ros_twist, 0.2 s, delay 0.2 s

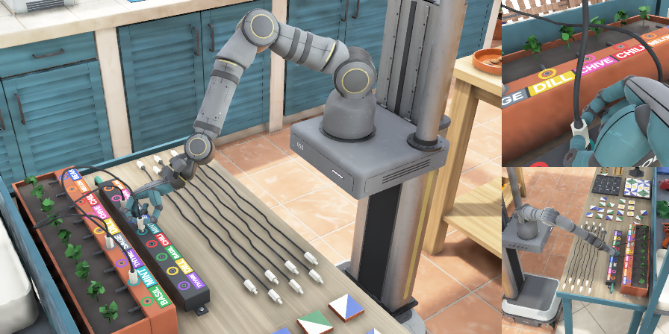R 656 20 56, 51 58 -64, 69 -72 -10, 4, tips 14 25 91, 17 46 92, 5 37 53. Base. Camera 954 982 841, -44 -72 -54, -85 52 0

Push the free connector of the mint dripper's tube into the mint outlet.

twist: {linear: {x: -0.002, y: 0.005, z: -0.026}, angular: {x: 0.00, y: 0.00, z: 0.00}}
gripper: {position: 0.000}
thumb: {thumb_x: 0.002, thumb_y: 0.010, thumb_z: -0.005}
index: {index_x: -0.002, index_y: -0.007, index_z: -0.005}
middle: {middle_x: 0.000, middle_y: 0.000, middle_z: 0.000}
cmd_vel: {linear: {x: 0.000, y: 0.000}, angular: {z: 0.00}}
